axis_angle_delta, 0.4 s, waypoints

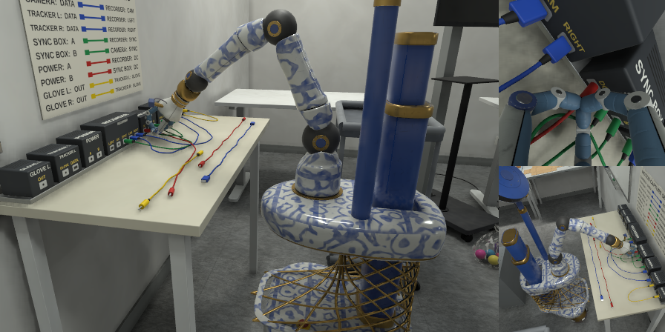R 646 -84 831, 70 -3 -71, 31 -89 34, 1, tips 0 -9 133, 5 3 130, -7 6 134. Base. Camera 74 1070 1156, 18 -92 -35, -98 -19 1

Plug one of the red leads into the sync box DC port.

position: -0.1 0.0 0.0; rotation: 0.95 0.14 0.26 0.1; gripper: 2.8; thumb: 0.0 -1.6 0.1; index: 1.7 1.0 0.2; middle: -1.6 0.7 -0.1
base: 0.0 0.0 0.0
